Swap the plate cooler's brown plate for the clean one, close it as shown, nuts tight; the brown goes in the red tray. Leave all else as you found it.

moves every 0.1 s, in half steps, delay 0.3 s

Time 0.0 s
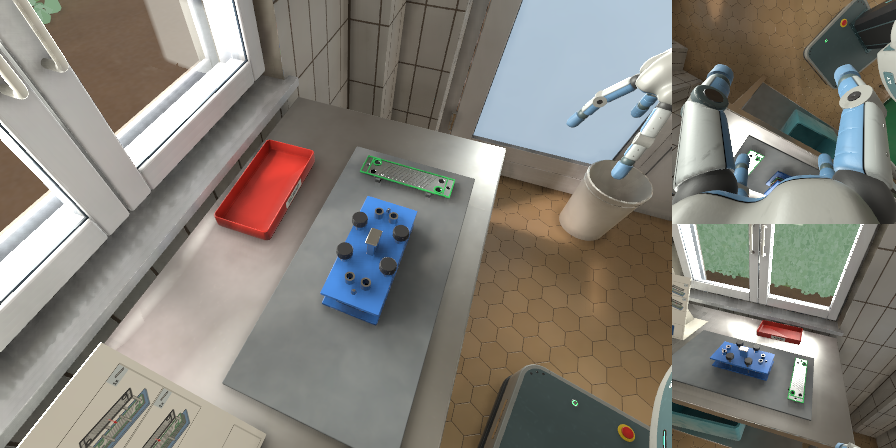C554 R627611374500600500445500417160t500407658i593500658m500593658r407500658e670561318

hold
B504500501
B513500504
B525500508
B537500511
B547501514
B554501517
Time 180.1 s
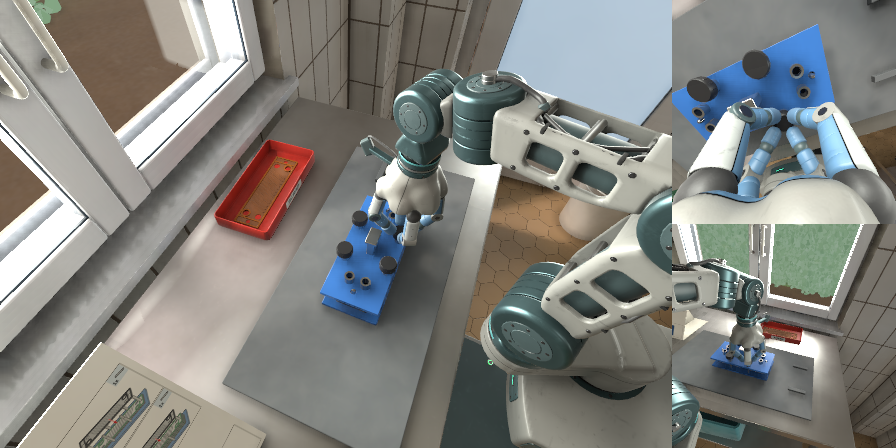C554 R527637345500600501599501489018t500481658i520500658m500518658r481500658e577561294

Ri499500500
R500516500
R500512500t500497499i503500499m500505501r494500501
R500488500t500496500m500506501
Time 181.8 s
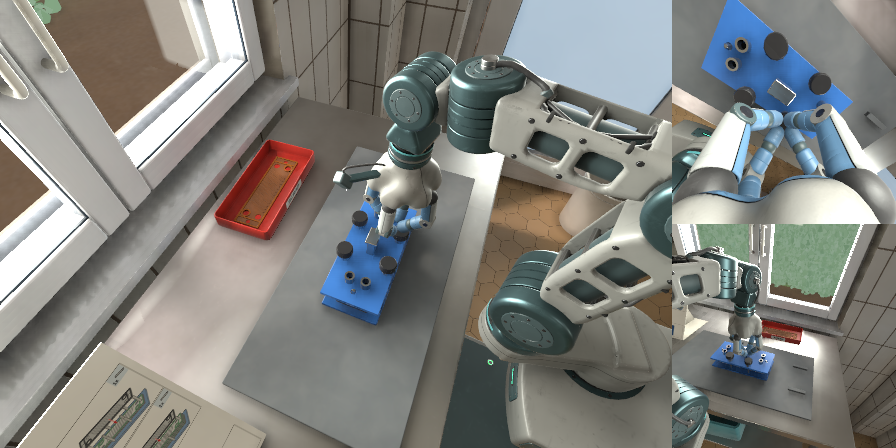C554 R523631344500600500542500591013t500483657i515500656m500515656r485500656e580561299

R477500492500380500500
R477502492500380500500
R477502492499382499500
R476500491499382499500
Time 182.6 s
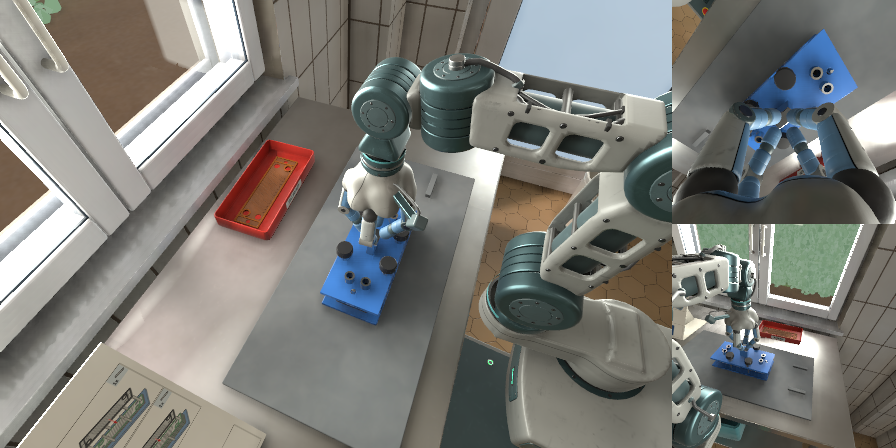C554 R513631340501600500402500522018t500481658i518500658m500518658r481500658e579561311

R477500492500382500500
R480500492500382500500
R481500493499382501500
R483500495499380501500
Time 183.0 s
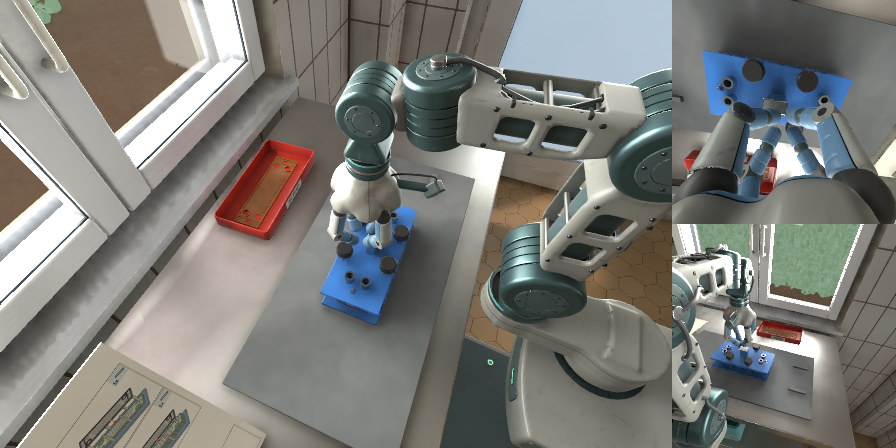C554 R508631339500600500422500438018t500481658i518500658m500518658r481500658e577560317

R486500495500380500500
R486500495501382501500
R489500495499382501500
R491500497499384501500
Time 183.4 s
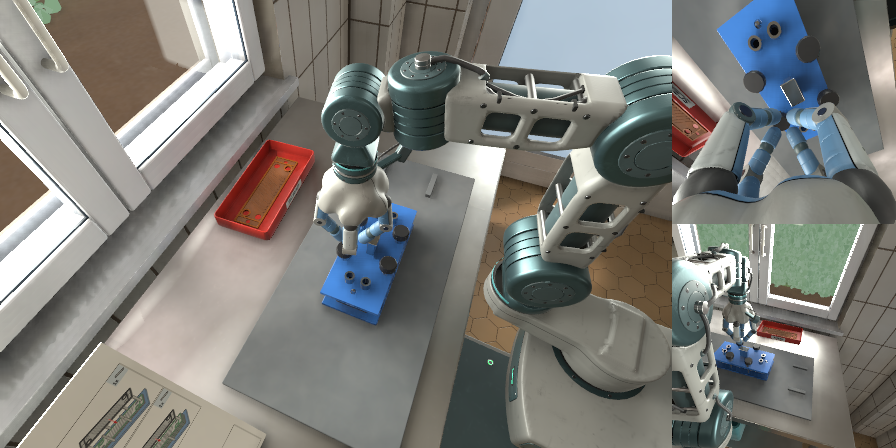C554 R504631337501600500499500400018t500481658i518500658m500518658r481500658e574561323

R494500500500404500500
R496500499500428500500
R499500499500460500500
hold
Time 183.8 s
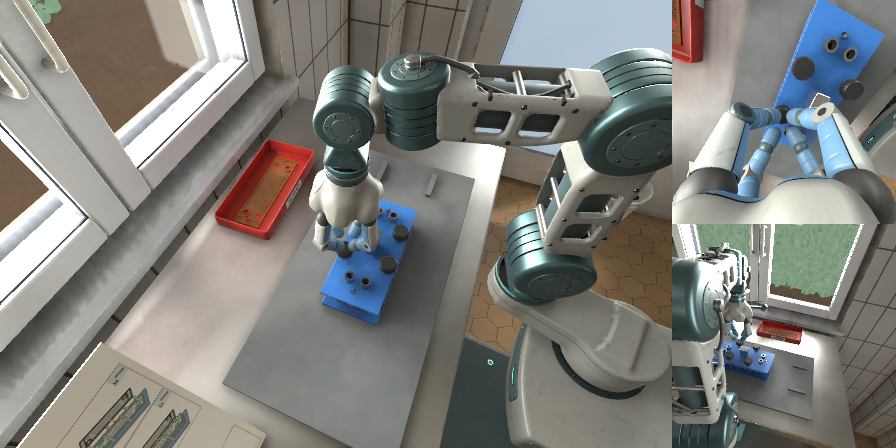C554 R502631336500600500577500436018t500481658i518500658m500518658r481500658e573561326

hold
hold
hold
R500516500
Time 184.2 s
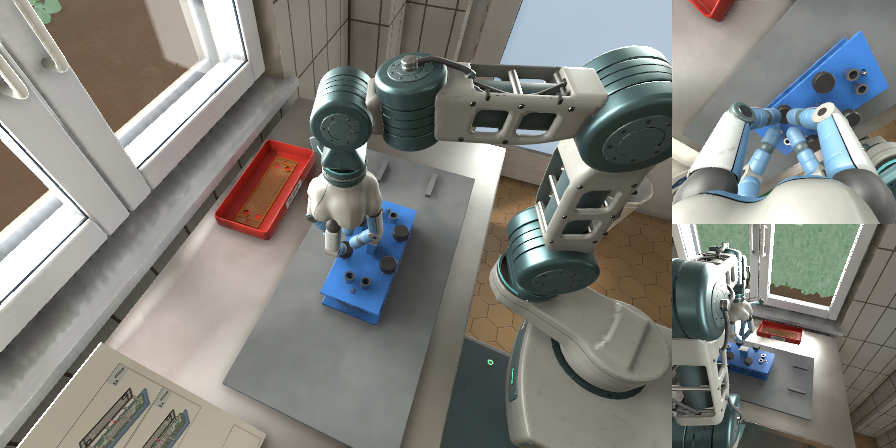C554 R501631336501600500594500465018t500481658i518500658m500518658r481500658e572561327

R500532500
R500534500
R500528500499508501500
R500518500500548500500
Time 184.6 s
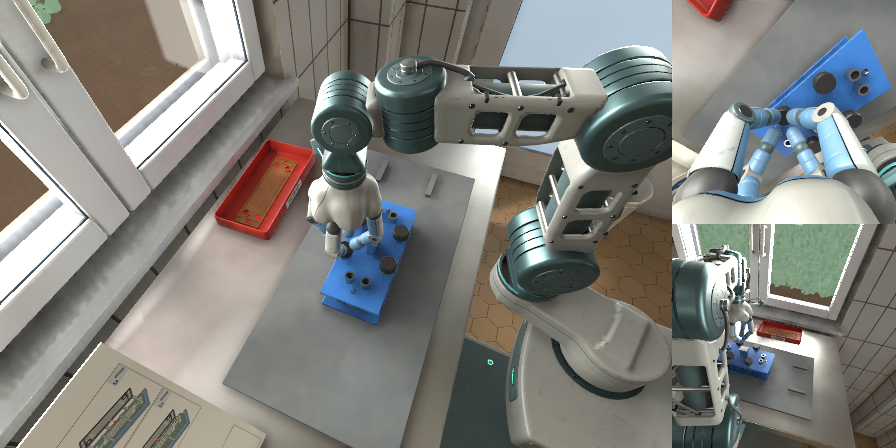C554 R501634336501600500594500465018t500481658i518500658m500518658r481500658e572561328

R500516500500594500500
R500516500500618500500i501500500
R500516500499622499500
R500516500500622497500m500501500
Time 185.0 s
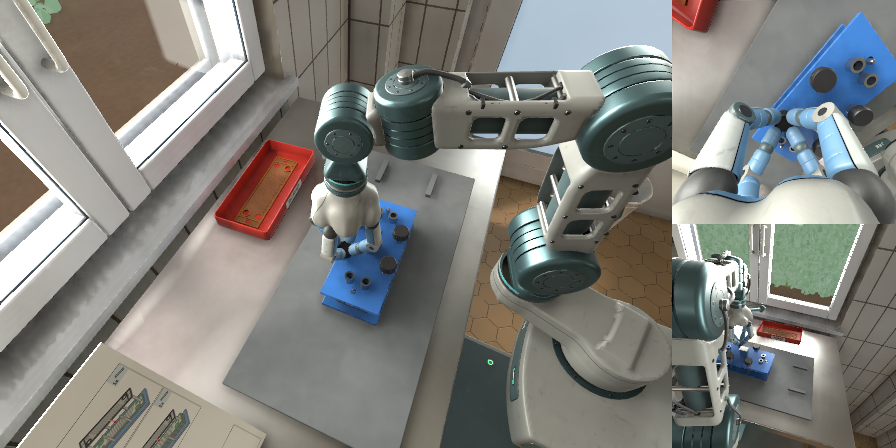C554 R501636336500600500582500443018t500481657i518500657m500518657r482500657e572561327

R500516500500622497500m500502501e491500475
R500516500499622499500i501500501
R500514500499622499500r499500501
R499514501500622497500
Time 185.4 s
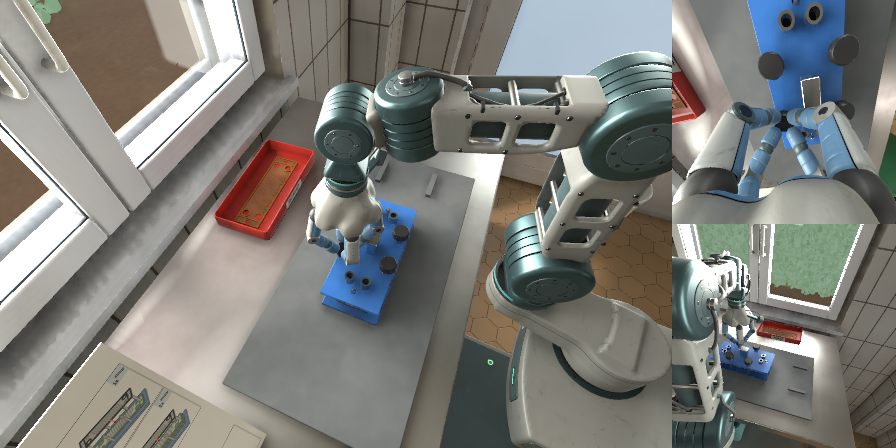C554 R501637336499600500508500400018t500481657i519500657m500518657r482500657e572561324

R499516499500624497500
R500516500499624499500
R499516501499622499500i501500501m500502502
R499516501500622497500
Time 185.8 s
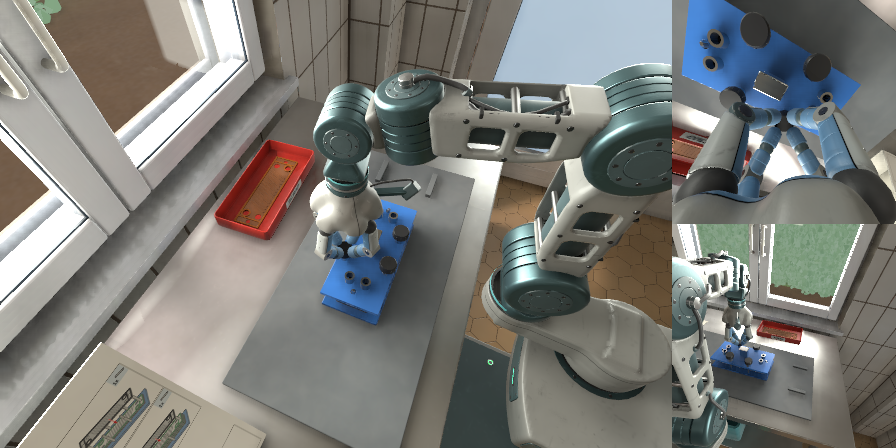C554 R501637336499600500427500432018t500481657i519500657m500518657r482500657e571561319

R499516501500622497500
R499516501499622499500
R499516501499622499500i501500501
R499516501499622499500r498500501
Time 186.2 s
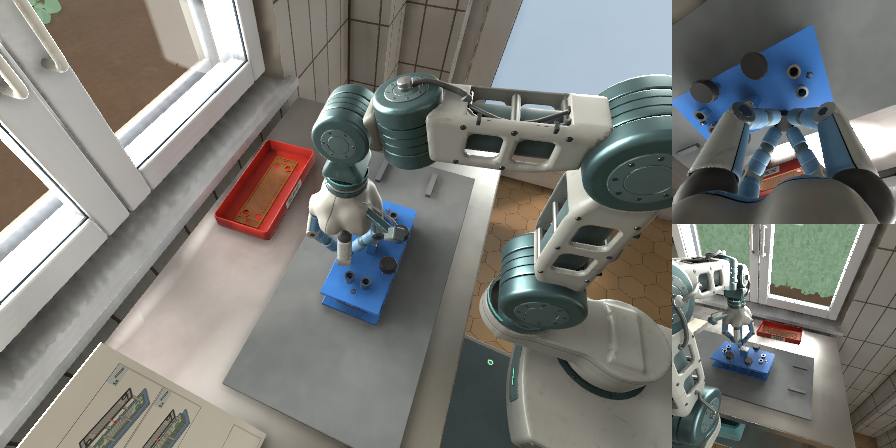C554 R501637336499600500401499515018t500481657i519500657m500518657r482500657e569561314

R499516501499622499500
R500516500499622499500m500503502
R500516500499622499500
R500516500500622500500r499500502
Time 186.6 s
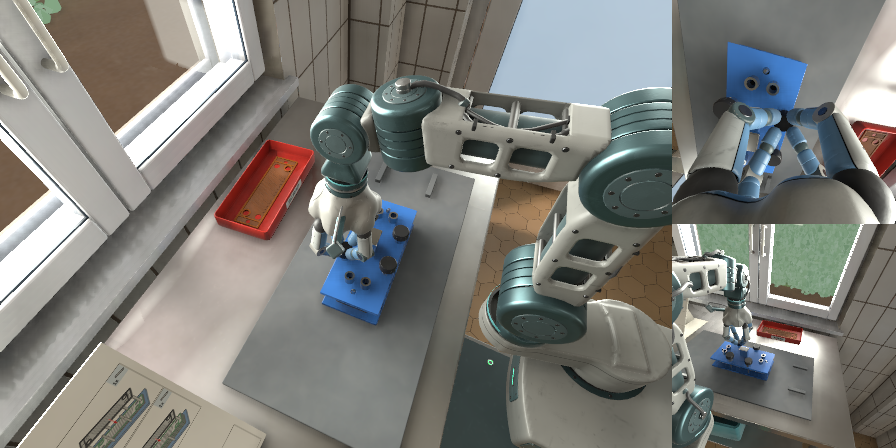C554 R501637336499600500450500587018t500481657i519500657m500518657r481500657e568561310

R500516500500622500500
R500516500499624499500
R499516501499624499500i501500501r498500501
R499516501499622499500
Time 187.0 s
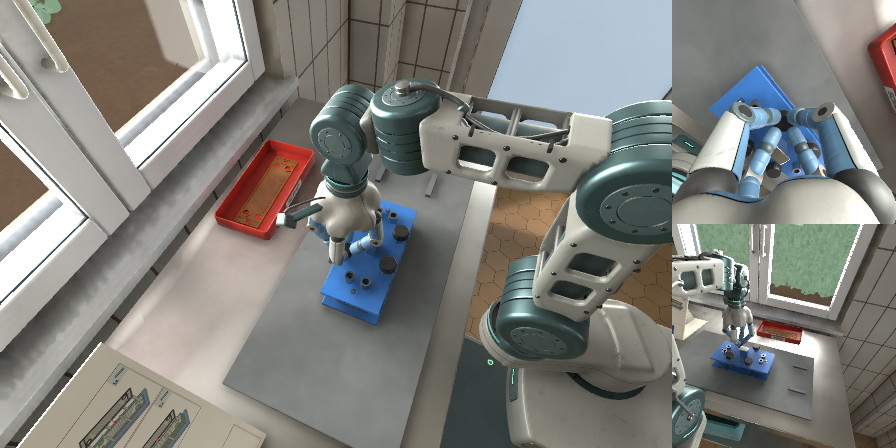C554 R501637336499600500537500593018t500481657i519500657m500518658r481500658e566561305

R500516500499622499500
R500516500499622499500
R500516500500614500500
R500516500501572499500
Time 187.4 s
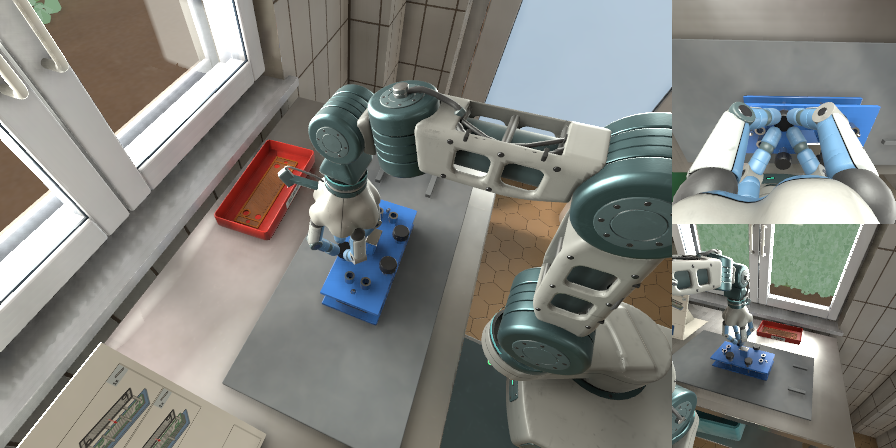C554 R501637336500600500598500517018t500481657i519500658m500518658r481500658e563561301

hold
R500516500499506499500m500504502
hold
Rm500504501
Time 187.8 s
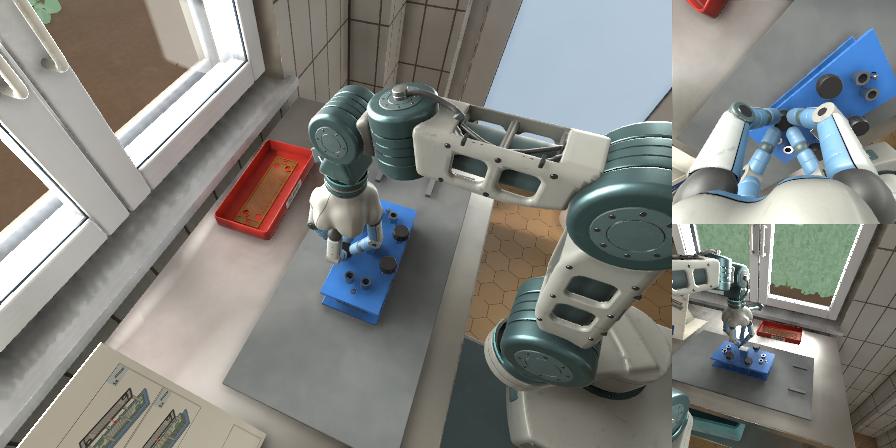C554 R501637336500600501594500465018t500481657i519500658m500518658r481500658e563561299

R500514500t500497500i505500500m500507501r495500500
R500504500m500508501
R500492500500492500500t500496501i506500501r494500501
R500488500500450500500m500501500
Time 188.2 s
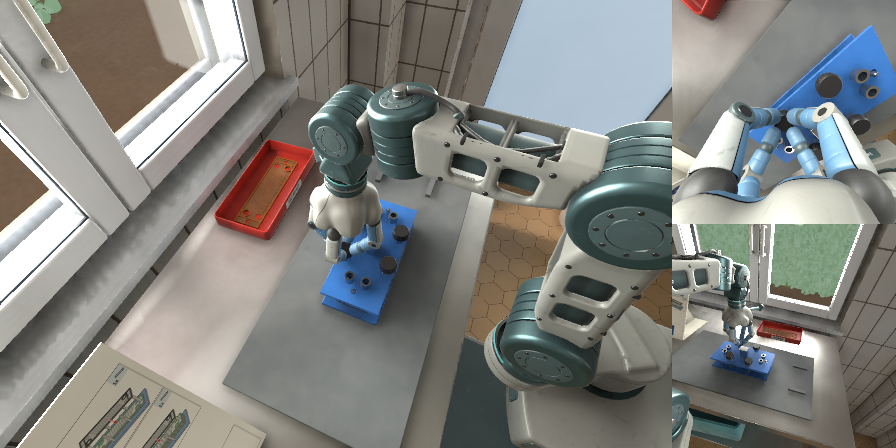C554 R501637336500600500593500464019t500481657i519500658m500519657r481500658e563562300

R500492500500406500500t500499500i499500500m500497499r501500500
R500498500500384500500t500501499
R500500500500380500500m500497499
R501500501500380500500
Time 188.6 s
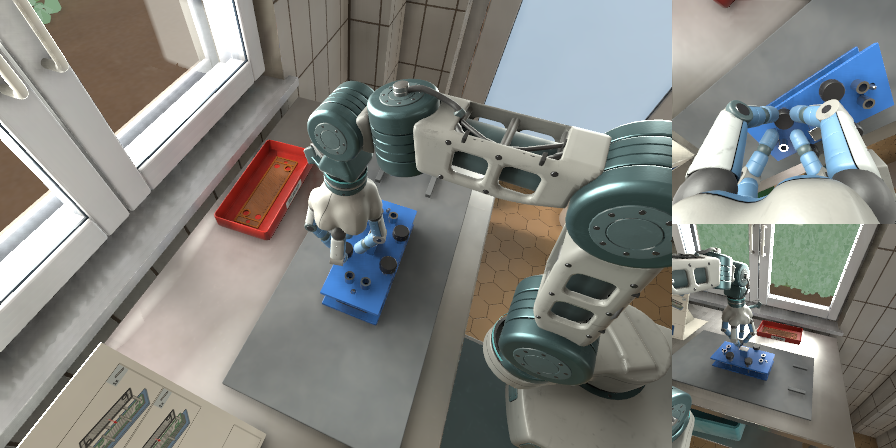C554 R501635336500600500599500488029t500477658i524500658m500526658r476500658e563561300

R500500503500380500500t500503500i496500500m500496500r504500500
R500500500500378500500t500507497i488500495m500489495r512500495
R500500500500378500500t500502500i497500500m500497500r503500500
R500502500500380500500t500508496i486500493m500486493r514500493
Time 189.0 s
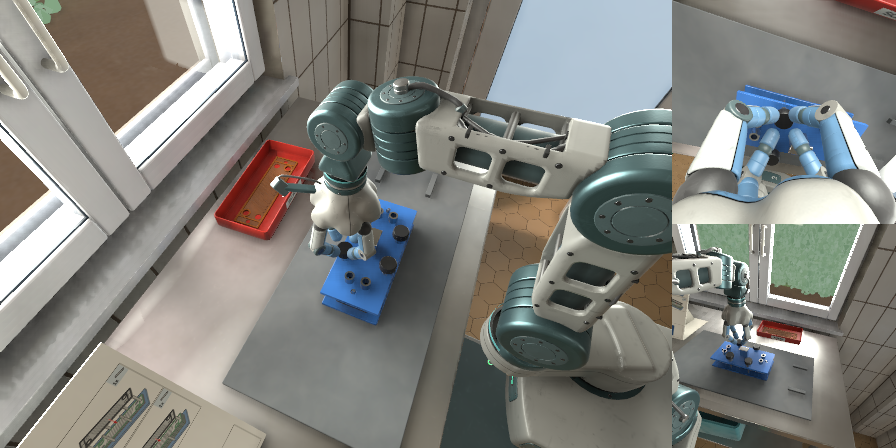C554 R501635336500600500572500570025t500478657i522500658m500522658r478500658e565561303

R500502500500380500500t500497501i502500501m500503501r497500501
R500500500500380500500t500505498i491500496m500492496r509500496
R500500500499380499500t500496502i507500503m500506503r493500503
R500500500499380499500t500497502m500505503r494500503
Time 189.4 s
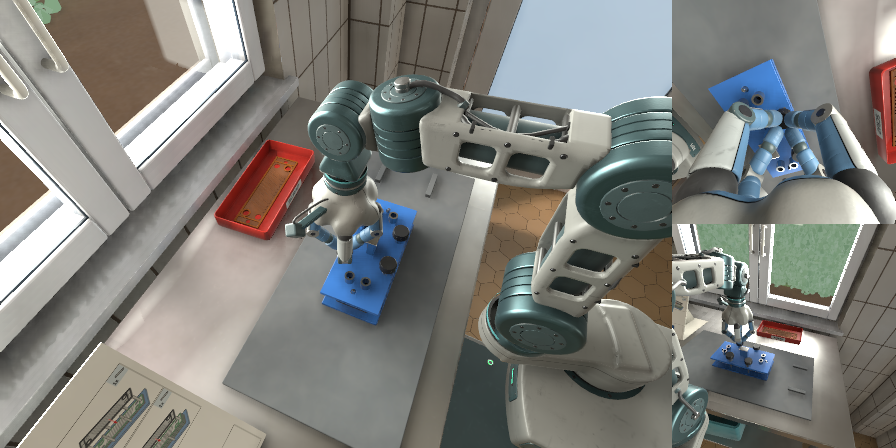C554 R501635336500600500490500599008t500485655i512500654m500512654r488500654e567561307

R500500500500380500500
R500500500500380500500t500499501
R500500500500378500500
R500500500500378500500
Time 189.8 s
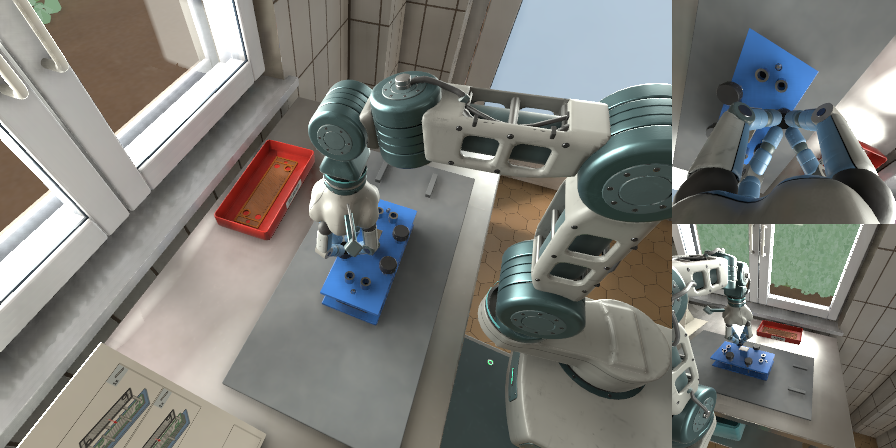C554 R501635336500600500416500554016t500482657i516500656m500517656r483500657e568561311

R501500501500380500500
R500500500500380500500
R500500500500380500500
R500500500500380500500
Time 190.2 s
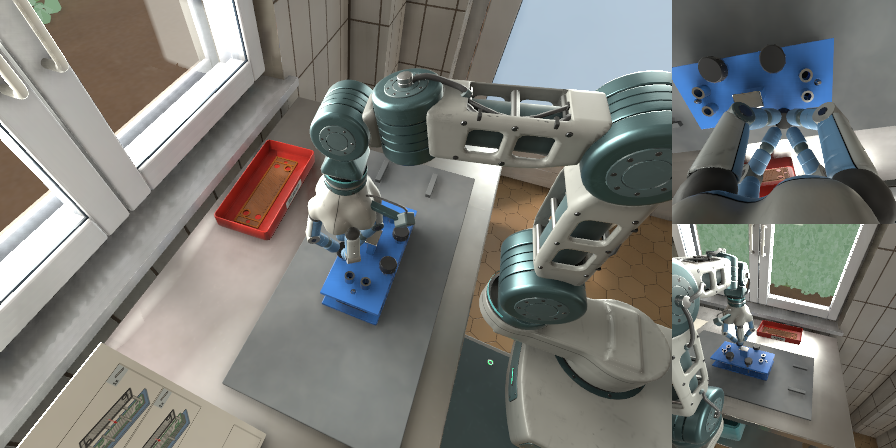C554 R501635336500600500406500467018t500481657i518500657m500518657r482500657e570561316

R500500500500380500500
R500500500500380500500
R500500500500380500500
R501500501500380500500
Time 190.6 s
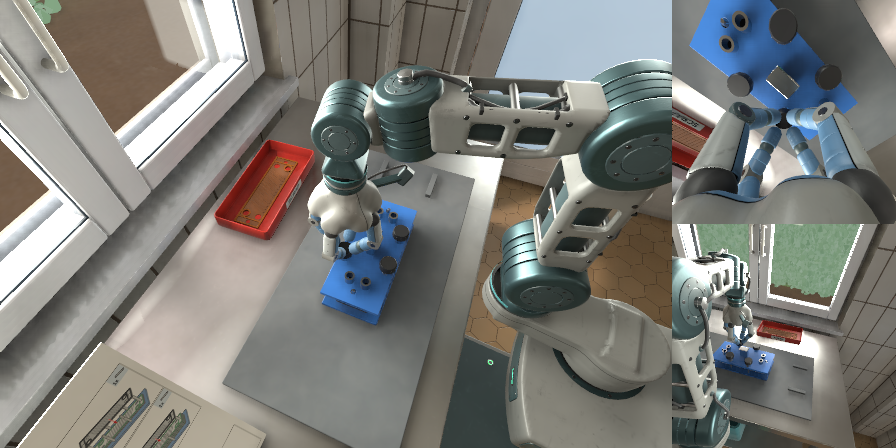C554 R501635336500600500467500406018t500481657i518500657m500518657r482500657e571561321

R501500501500380500500
R500500500500380500500
R500500500500388500500
R500500500499430501500
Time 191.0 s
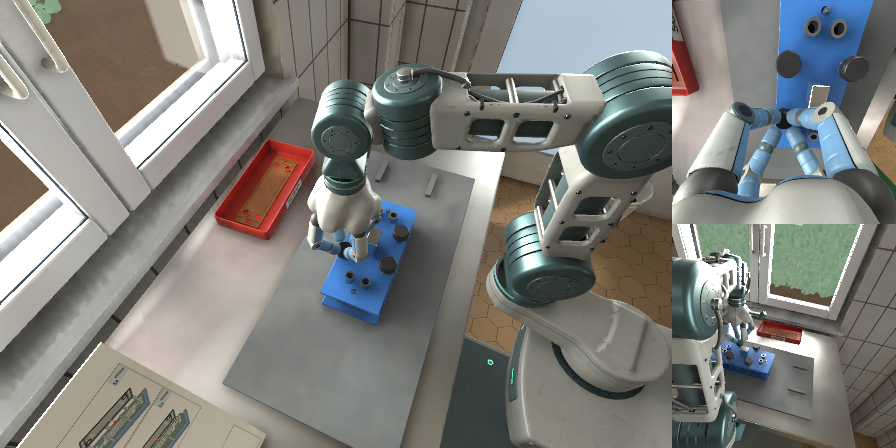C554 R501635336501600500563500422018t500481657i518500657m500518657r482500657e572561326

R500500500499474501500
hold
hold
R500512500
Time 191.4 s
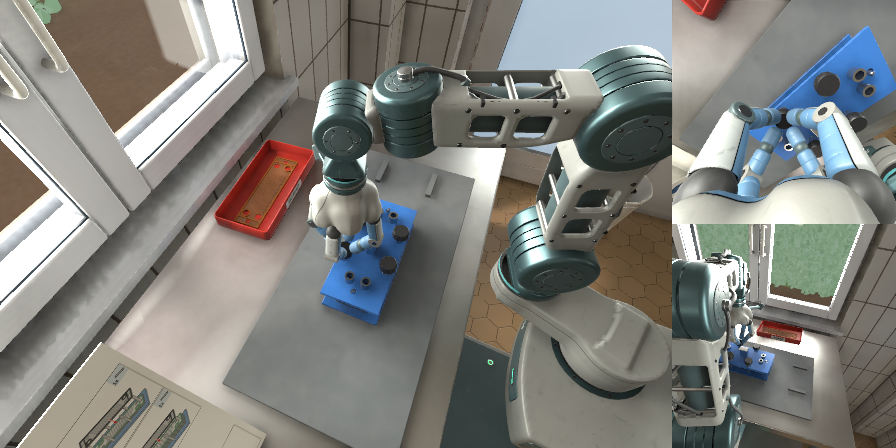C554 R501635336500600500594500465018t500481657i518500657m500518657r482500657e572561328

R500524500500510500500
R500520500500550500500
R500516500500594500500i501500501
R499516501500618497500m500501501
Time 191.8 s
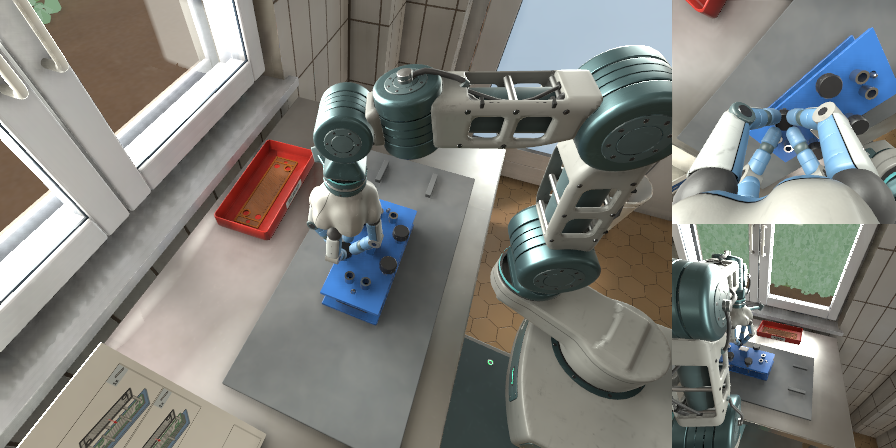C554 R501637336500600500594500465018t500481657i518500657m500518657r482500657e572561328

R500516500500622497500r499500501
R500516500499622499500m500501501
R500516500499622499500
R500516500500624497500e491498475
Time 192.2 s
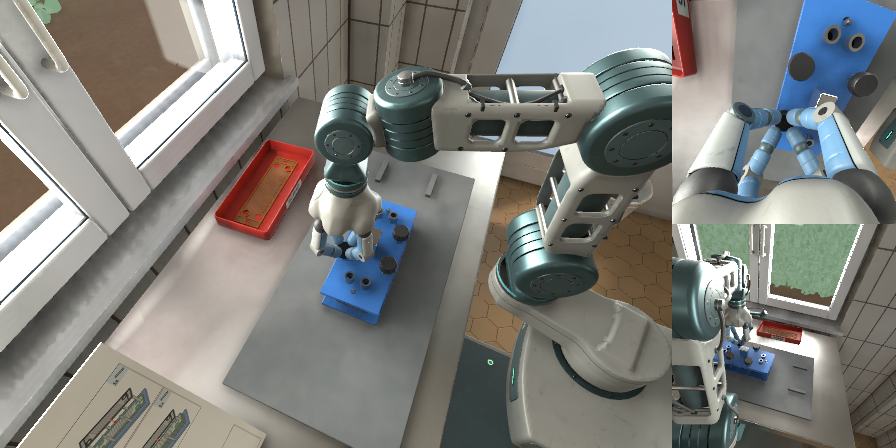C554 R501637336500600500550500414018t500482657i518500657m500518657r482500657e572561326

R500516500500624497500t500499501m500502502e491498472
R500516500500622497500i502500502
R500516500499622499500r498500501
R500516500499622499500
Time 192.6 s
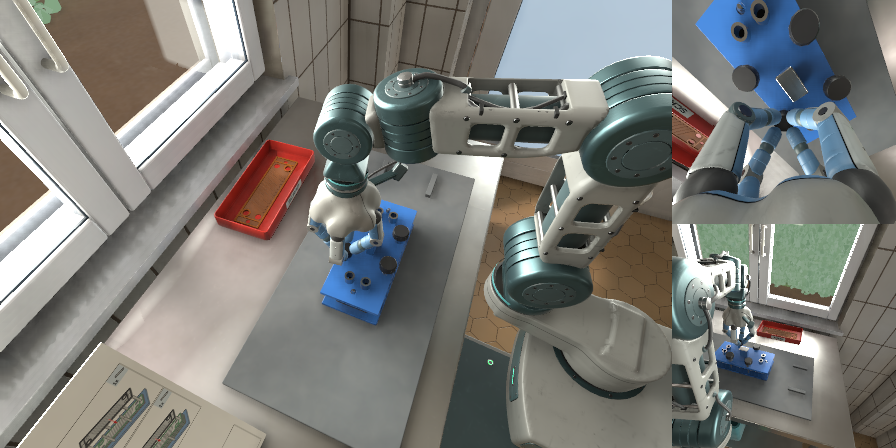C554 R501637336499600500463500407018t500481657i518500657m500518657r482500657e571561322

R500516500500622497500
R499516501500622497500
R499516501499622499500
R500516500499622499500m500503501
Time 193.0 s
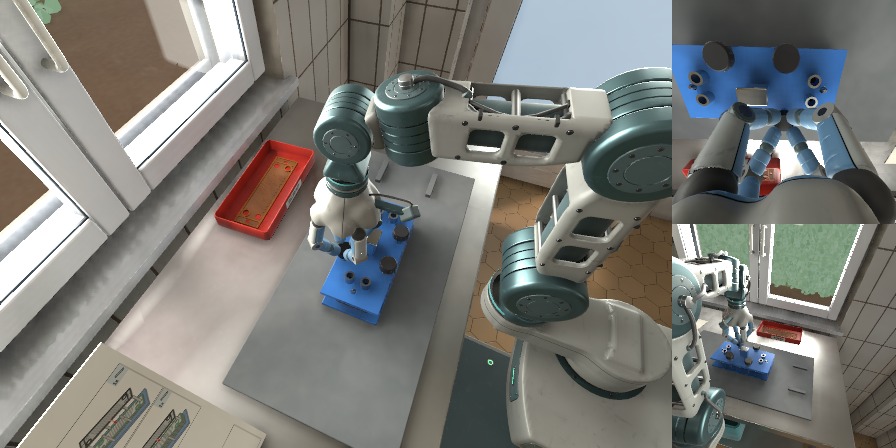C554 R501637336499600500404499471018t500481658i518500657m500518658r481500657e570561317

R500516500499622499500
R500516500500624497500
R500516500500624497500i503500501
R499516501499622499500
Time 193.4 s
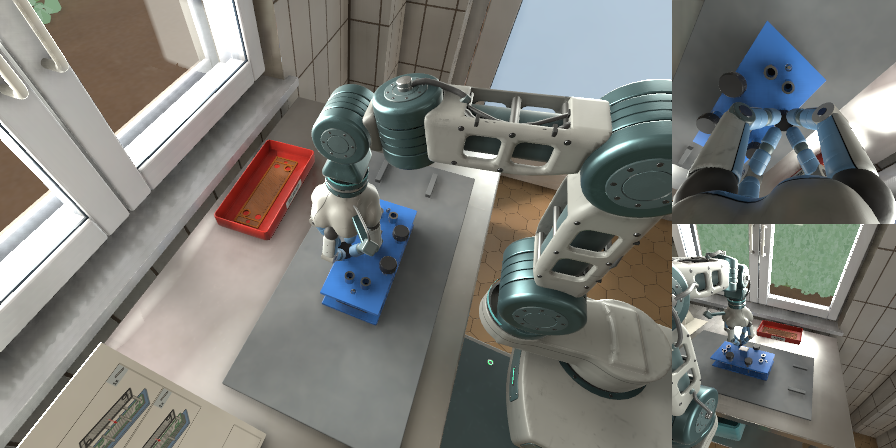C554 R501637336499600500417499556018t500481658i518500658m500518657r481500657e569561312

R499516501500622500500
R500516500500622500500
R500516500499622499500
R499516501499622499500
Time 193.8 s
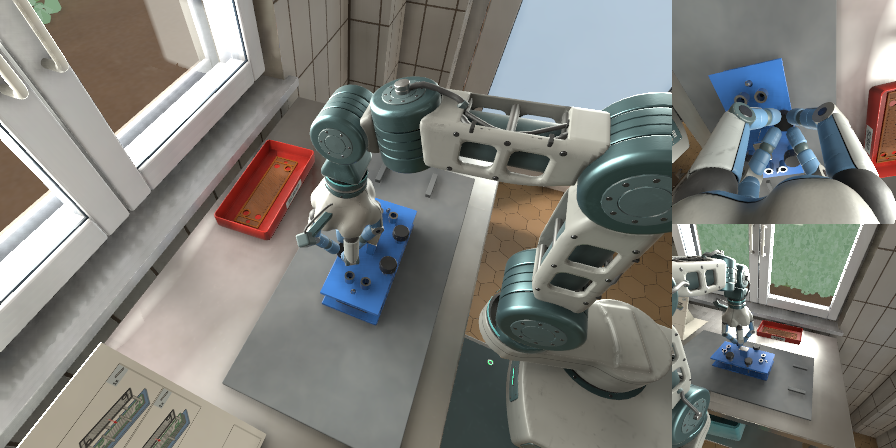C554 R501637336499600500493500600018t500481658i518500657m500518657r481500657e567561308

R499516501499622499500
R500516500499624499500
R500516500499624499500m500503501
R500516500500622497500m500503502r498500502
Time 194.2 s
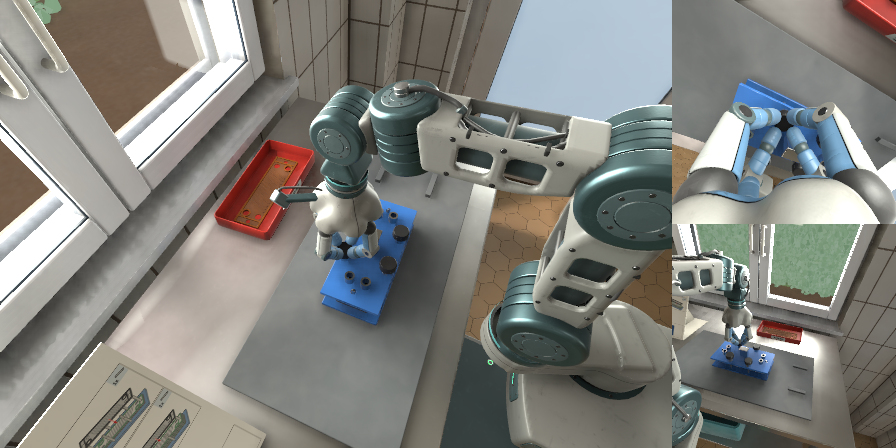C554 R501637336499600500574501568018t500481658i519500657m500518657r481500657e565561304

R500516500500614497500
R500516500500572500500m500503502
R500516500500528500500i503500502r498500501
hold
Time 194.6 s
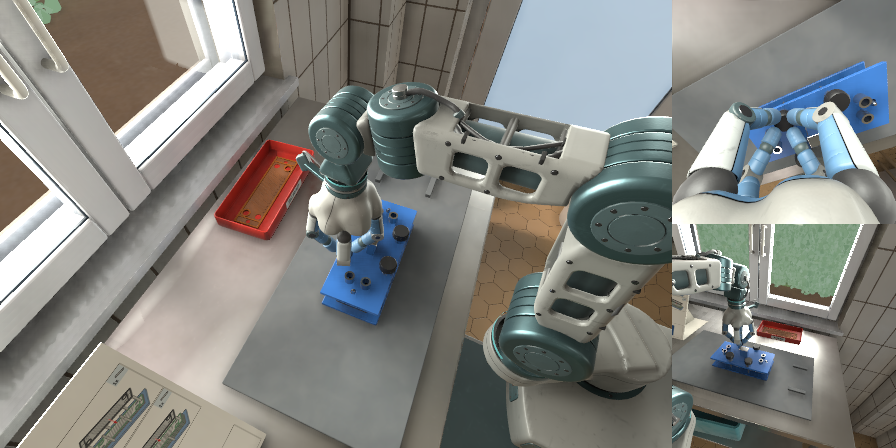C554 R501637336500600500599500485018t500481658i519500657m500519657r481500658e563561301

hold
R499502501t500496500i506500501m500507502r494500501
R499492501500492497500m500508502
R499492501500450500500t500496500i503500500m500507501r494500501
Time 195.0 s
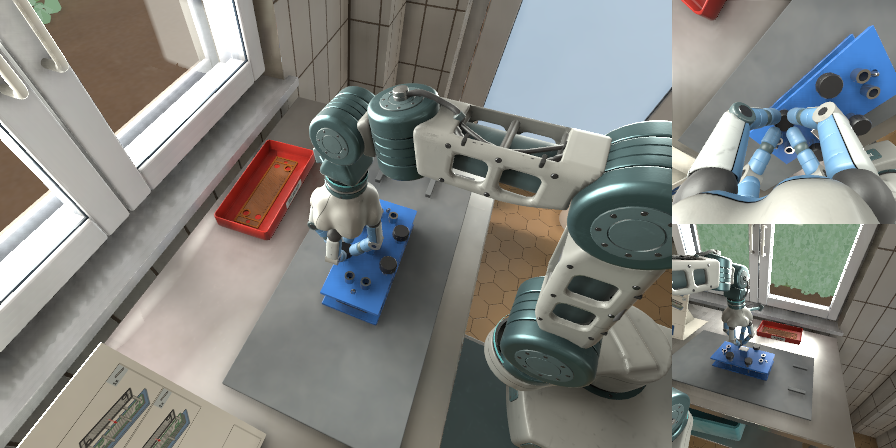C554 R501637336499600500593501464018t500481658i520500658m500519657r481500658e563561299

R503494500500406500500t500499500i499500499m500500499r500500499
R503498500500384500500t500501500i498500499m500497499r502500499
R500500500500380500500i498500499m500496499
R500500500500380500500
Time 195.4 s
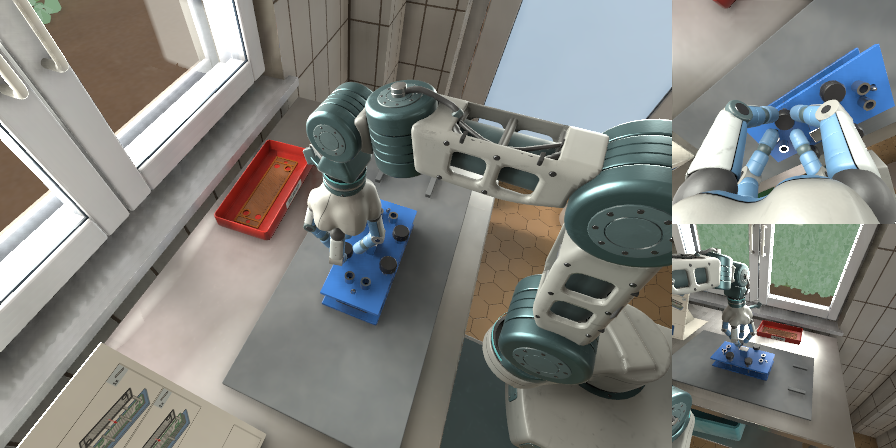C554 R501636336500600500599500488030t500477658i525500659m500526659r475500659e563561300

R501500501500380500500t500501499i498500499m500498499r502500499
R500500500500380500500t500507497i488500495m500488495r512500495
R500500500500378500500t500503500i496500500m500497500r503500500
R500502500500378500500t500509496i486500493m500486493r514500493
